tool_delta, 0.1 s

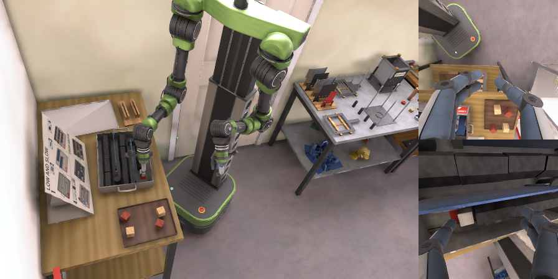R -128 1421 1011, -9 96 28, -23 -30 93, 115, tips 0 -67 146, 12 65 146, -12 65 147. L 238 1283 905, 0 100 0, 26 0 -96, 21, tips 0 20 146, 12 -18 146, -12 -19 147. Base. Camera 1484, 12 76 64, 99 -16 0

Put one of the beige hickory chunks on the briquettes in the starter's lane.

R498500445502500499501t500500500i500500501m500500500 L500500500500500500499i500500500m500500500 B500500500
